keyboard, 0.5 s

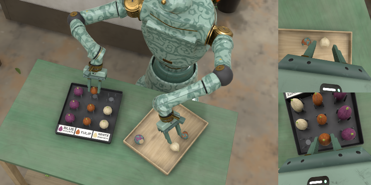R -171 1664 1047, -8 89 -45, -98 1 19, 38. L 223 1644 778, 33 86 -38, -76 1 -65, 54. Base. Camera 1739, 3 85 53, 100 -3 0

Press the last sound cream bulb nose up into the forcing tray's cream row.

R> f3 x38 L> d2 f4 s1
